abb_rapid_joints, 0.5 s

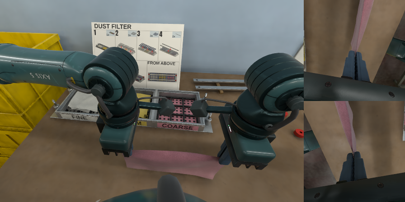R joints 96 46 -85 138 -81 93 3, 285 -140 139, 0 0 -100, 100 -1 0, 3. L joints 93 33 -84 133 -82 94 10, 286 83 137, 0 0 -100, -100 1 0, 2. Torso joints 269. Base. Head 6 43. Camera 112 8 462, 73 7 -68, 10 -100 0
T_ROB_R: MoveAbsJ [95.6,46.4,-85.2,138.2,-80.8,92.9,2.6], vmax, fine, tool0;
T_ROB_R: g_MoveTo 2.8;
T_ROB_L: MoveAbsJ [93.3,32.6,-83.7,132.8,-82.4,94.3,9.9], vmax, fine, tool0;
T_ROB_L: g_MoveTo 2.4;
Set_torso [268.8];
Set_base [0.0,0.0,0.0];
Set_head [5.6,43.0];

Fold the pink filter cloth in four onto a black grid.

T_ROB_R: MoveAbsJ [95.7,44.7,-85.2,138.1,-80.7,92.8,4.3], vmax, fine, tool0;
T_ROB_R: g_MoveTo 5.4;
T_ROB_L: MoveAbsJ [93.2,34.0,-83.5,133.8,-82.2,94.4,9.6], vmax, fine, tool0;
T_ROB_L: g_MoveTo 2.7;
Set_base [0.0,0.3,0.0];
